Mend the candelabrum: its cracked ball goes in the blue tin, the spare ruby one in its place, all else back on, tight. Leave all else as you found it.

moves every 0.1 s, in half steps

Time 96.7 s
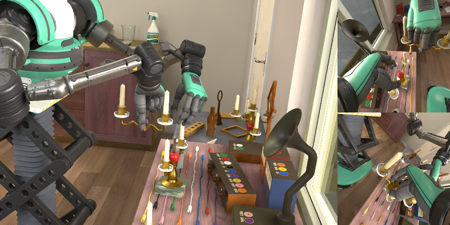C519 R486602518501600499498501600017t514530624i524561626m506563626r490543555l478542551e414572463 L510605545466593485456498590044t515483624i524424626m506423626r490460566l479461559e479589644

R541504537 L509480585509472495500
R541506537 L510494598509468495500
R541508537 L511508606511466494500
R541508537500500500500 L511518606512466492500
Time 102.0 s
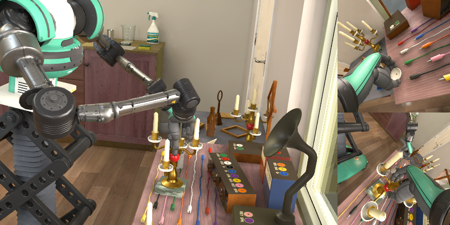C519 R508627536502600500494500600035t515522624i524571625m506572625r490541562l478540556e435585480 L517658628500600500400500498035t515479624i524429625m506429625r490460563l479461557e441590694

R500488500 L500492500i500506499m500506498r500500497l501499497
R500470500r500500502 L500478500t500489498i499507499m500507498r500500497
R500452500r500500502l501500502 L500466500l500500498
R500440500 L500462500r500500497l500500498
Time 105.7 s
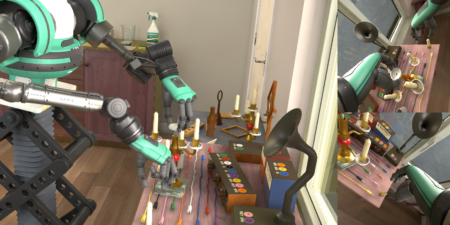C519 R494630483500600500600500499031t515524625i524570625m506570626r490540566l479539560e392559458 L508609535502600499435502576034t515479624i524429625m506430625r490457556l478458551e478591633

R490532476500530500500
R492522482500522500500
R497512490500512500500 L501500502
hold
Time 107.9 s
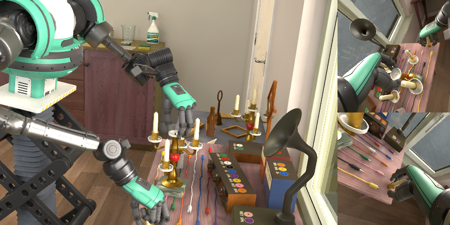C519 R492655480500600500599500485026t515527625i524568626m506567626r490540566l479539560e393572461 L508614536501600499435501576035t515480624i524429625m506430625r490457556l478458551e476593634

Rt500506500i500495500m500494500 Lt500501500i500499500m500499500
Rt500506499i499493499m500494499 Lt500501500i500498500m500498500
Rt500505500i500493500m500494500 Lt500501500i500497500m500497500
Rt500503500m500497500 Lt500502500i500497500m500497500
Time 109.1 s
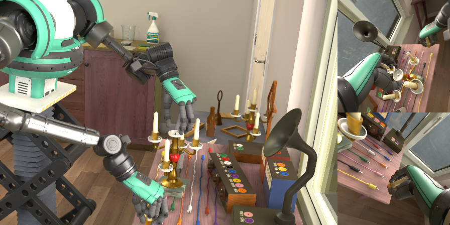C519 R492652480500600500599500485013t516534624i524561626m506562625r490540560l479540555e393570460 L508610536501600499435501576048t515485624i524421625m506422626r490459564l478460558e477592633

R500474500 L500470500r500501501l501500502
Rr500501497l500501498 Lr500501501
Lr500501501
hold
Rr499501499l500501498
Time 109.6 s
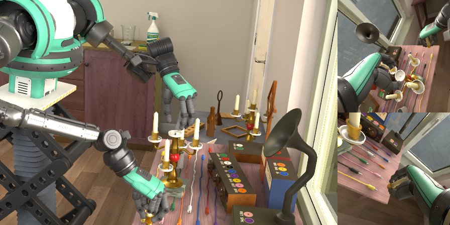C519 R492649480500600500599500485013t516534624i524561626m506562625r490541557l478541552e392568460 L508607535501600499435501576048t515485624i524421625m506422626r490460566l479461559e478590632

R501488502 L501490502t500495500i500505500m500505500
R501466502 L499472504
R499444504500496500500r500501499 L497456511497500497500t500495500i500505500m500505500
R499430511500490500500 L495450523494500496500t500496500i500505500m500506500e511486522
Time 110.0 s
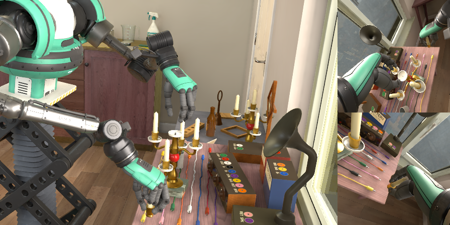C519 R492642480500600500599500487013t516534624i524561626m506562625r490542556l478542551e392564459 L508601537502600498435503576038t515480624i524427625m506427626r490460566l479461559e479589632

R500422519500484500500 L489462545491500492500t500496500i500505500m500506500
R503422528501478502500 L487480569487498487500i500505500m500506500
R503426537501470502500 L481504584482498485500t500496500i500505500m500506500
R501430544500464500500 L477524585479498481500t500496500i500505500m500506500
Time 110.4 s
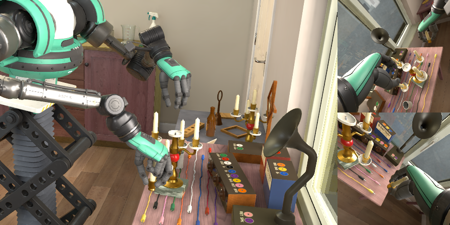C519 R493626487500600500600500504013t516534624i524561626m506562625r490542556l478542551e391557457 L505598551512598487435517574027t515476624i524433625m506435626r490460566l479461559e476592647

R502432546502462499500 L473544572479498480500t500496500i500505500m500506500
R502434546502462499500 L470558552476498478500t500496500i500505500m500506500
R504436545502462499500 L468572531476498476500t500496500i500505500m500506500
R505440547503462501500 L468582517473496475500t500496500i500505500m500506500
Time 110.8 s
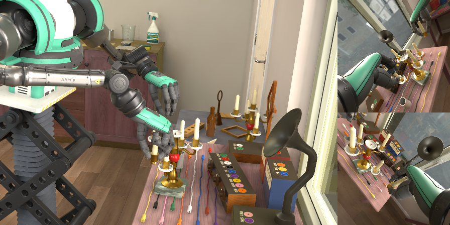C519 R493613496500600501595499531013t516534624i524561626m506562625r490542556l478542551e391555457 L500610560528592471439540568015t515471624i524439625m506442626r490460566l479461559e460599669

R505444549503460501500 L467586509473496475500t500495500i500505500m500506500
R507452548502460499500e528530503 L466588505472498473500t500495500i500505500m500506500
R511460547502462499500e540532506 L469588502472498473500t500495500i500506500
R513466548503462501500 L475586500475496474500t500495500i500506500
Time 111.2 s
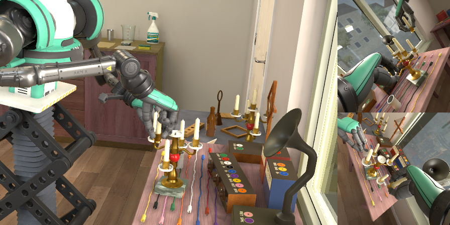C519 R495603506500600502583499556013t516534624i524561626m506562625r490542556l478542551e398561458 L493627560543578454447563557003t515465624i524446626m506449626r490460566l479461559e436607677

R514474550501462502500 L485580492478496478500t500495500i500505500
R517482551500462500500 L499572484484498482500t500495500
R519490553502462499500 L512564473487500487500t500495500
R522496554502462499500 L527552466493498490500m500501499
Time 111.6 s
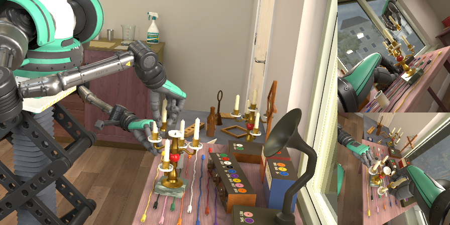C519 R499600517499600503564499577013t516534624i524561626m506562625r490542556l478542551e410570461 L494641555552566446454575548000t515460625i524449626m506449626r490460566l479461559e410616662

R524504555502462499500 L530540463496498495500t500495498i499503498m500503498
R527512557502462499500 L531526465t500493497i498504498m500504498r500500498l500500498
R529518556502462499500 L526512475t500492497i499504498r500500497
R529524556502464499500 L513504489t500497499i499502499m500502499r500500497l500500497
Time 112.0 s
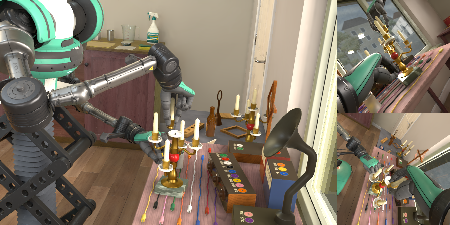C519 R504603529499600503540497591013t516534624i524561626m506562625r490542556l478542551e423577468 L500646549553565446455576547000t515458624i524450625m507450625r490460563l479460558e405619645

R525522551502468499500 Lr500500497
R519518538500476500500 Li499502500l500500498
R512510524499486498500t500512496i498492497r500501500 Lr500499498l500499498
R503504510500494500500
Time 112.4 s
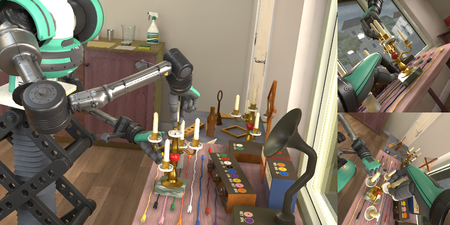C519 R508606536498600503526497596013t515534624i524561625m506561625r490543556l478542551e432580475 L500646549553565446455576547000t515459624i523450626m507450625r490459561l478460555e405619645

R501500502
R500498500
hold
hold
Le503500501
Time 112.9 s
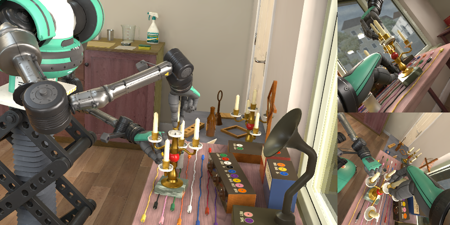C519 R508606536498600503526497597013t515533624i524561625m506561625r490543556l478542551e433580475 L500646549553565446455576547000t515459624i523450626m507450625r490459560l478459555e405619645

Le506500506
Le509502508
hold
L499500498e506500506
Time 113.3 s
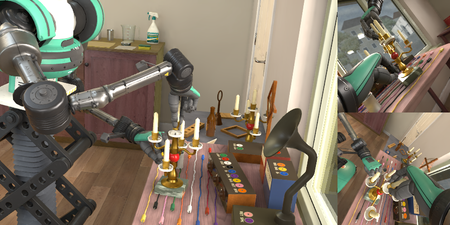C519 R508606536498600504526497596013t515533624i524561625m506561625r490543556l478542551e433580475 L500646549553565446455576547000t515459624i523450626m507450625r490459560l478459555e407620646

Le508500506
hold
hold
hold
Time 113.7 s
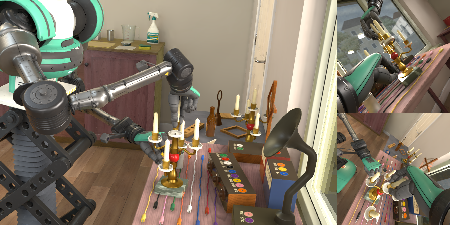C519 R508606536498600504526497596013t515533624i524561625m506561625r490543556l478542551e433580475 L500646549553565446455576547000t515459624i523450626m507450625r490459560l478459555e407620647

hold
Le509500510
Le509500510
Rt502512497 Le512500511
L498498501500502500500e513500513
Le516500516
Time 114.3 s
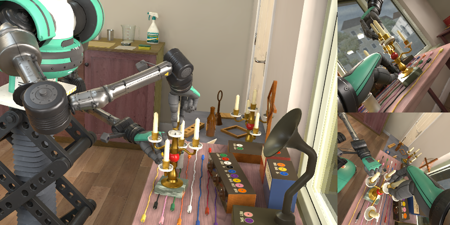C519 R508606536498600504526497596013t516533624i524560625m506561625r490543556l478542551e433580475 L500646549553565446456576547000t515459624i523450626m507450625r490459560l478459555e408620648

Le513500513
L499500498e511500507
Le512498511
Rt501513496 L501504496
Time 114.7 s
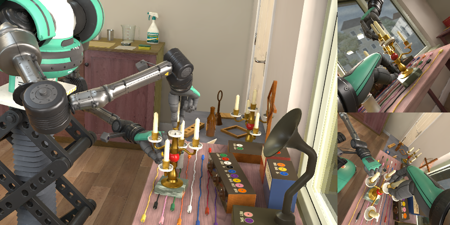C519 R508606536498600504526497596013t516533624i524560625m506561625r490543556l478542551e433580475 L500646548553565445456576547000t515459624i523450626m507450625r490459560l478459555e409620649

R498504501501500496500 L507518489500500500500
R497508499500500494500 L511528482
R497512499 L511526482
R499512498499500498500 L505522488
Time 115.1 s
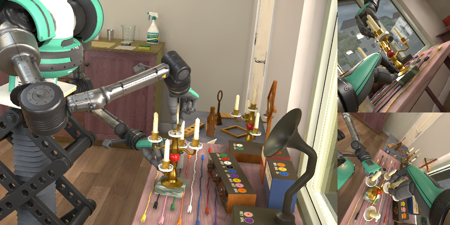C519 R508607536501600504526496596013t516533624i524560625m506561625r490543556l478542551e431581475 L501650546553565445456576547000t515459624i523450626m507450625r490459560l478459555e416620649

R498514501499500498500 L500516494
R498512501 L500514500
R498508501 L500508500t500496499i500502499m499502499
Lt501492497i499505498m499504498
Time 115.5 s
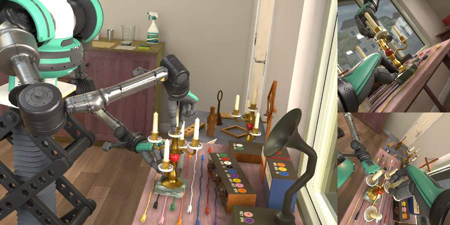C519 R508610536502600503526496596013t516533624i524560625m506561625r490543556l478542551e430581475 L502653545553565445456576547000t515457623i524450626m506450625r490459560l478459555e418620649

L500504500500500500500t501488496i498507497m499507497r500499498l500500499
L500504500l500499498
Lt501494498i499504498m500504498r500499497
R500500500500504500500 Lt500499500i499502499m500502499l500499498
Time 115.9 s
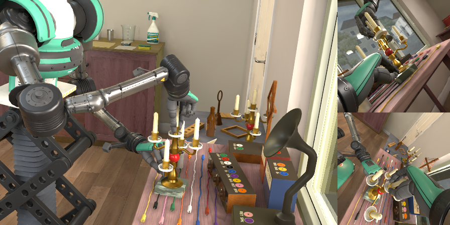C519 R508610536502600503526496596013t516533624i524561625m506561625r490543556l478542551e430581475 L502653545553564445456577547000t515456623i524449625m507450625r490458558l478459553e418620650

R500500500498514501500 Lt500500499i500502499m499501499r499500500l501500500
R501500502498524501500 Lr499500502l501501501
R501500502498530501500 Lt501494497i499505498m499504498
R500500500498534501500 Lt501491496i498507497m499506497r500500499l500501500
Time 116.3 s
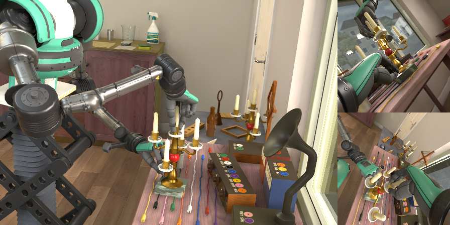C519 R508610536501600502540498592013t516533624i524560625m506561625r490543556l478542551e428581473 L502653545553564445456577547000t515457623i524449625m506450625r490458559l479459553e418620650

R500500500499534503500 Lt501493497i498505498m500505497r500499497l500499498
R501500502499538503500 Lt500501501i499501500m500501500l500499498
R500500500498550501500 Lt500501500r500499500l501500500
R500500500498566501500 Lr500501502l501501502
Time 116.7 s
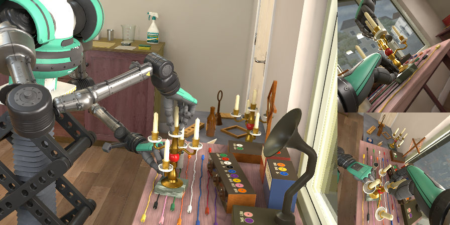C519 R508610536500600500569500573013t516533624i524560625m506561625r490543556l478542551e425581471 L502653545553564445456577547000t515456623i524449626m505450626r490457557l478459552e418620650

R501502502500586500500t500513496i499494498 Lm500501499r500501503
R501502502500602500500 Lt500497499i499504498m500503498l500501502
R501502502500610500500 Lt501492497i498506497m500505497
R501502502500614500500 Lt501490496i498507497m500506497r500499498l500499499
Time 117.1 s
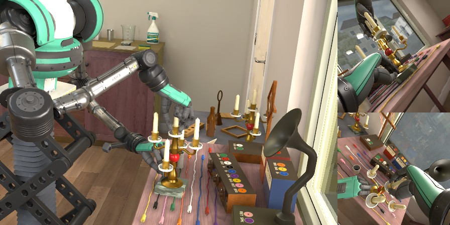C519 R507610536500600500598500520013t515533624i524560625m506561625r490543556l478542551e425584473 L502653545553564445456576547000t515456622i524450625m505450625r490458560l478460554e418620649

R500502500500614500500e556534556 Lt501496499i499504499m500503499l501499498
R500502500500606500500 Lt500502501i500501500m500501500r500499497
R500502500498582501500 Lm500501500r500501500
R500502500499560503500 Lt500501500m500501499r500501502l500500501
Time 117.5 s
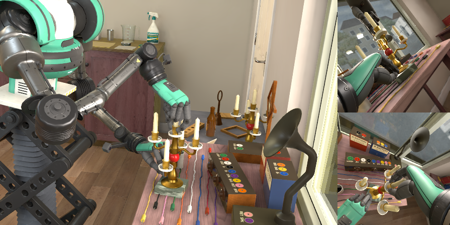C519 R508610536501600500584499446013t515533624i524560625m506561625r490543556l478542551e435591485 L502653545553564445456576547000t515456622i524449626m505450625r490458558l479459552e418620649

R500502500499548503500e534500533 Lt500495498i499504498m500503498
R501502502501544502500e547442497 Lt501491496i498507497m499505497r500499500
R501500504501546502500e565382473 Lt501493497i498505498r500499498l500499498
R500502500501556502500e572354481 Lt500502500i500501500m501500500
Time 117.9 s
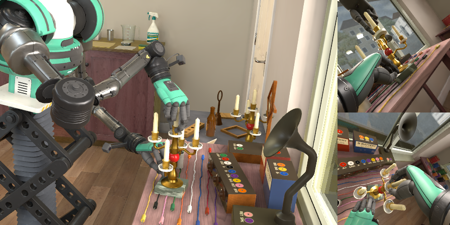C519 R508610536500600500562500422013t514533624i524560625m506562625r490543556l478542551e445580485 L501653545553565445456576547000t515455622i524450625m504451624r490458558l478458552e418620649

R501500497501556502500e559380500 Lm501500500l500500499
R501500497501534502500 Li500501500r500501501l501501502
R499500498501512502500t503513496e509480503 Lt500500501i499502499r500501502
Lt500495498i498505498m500504498
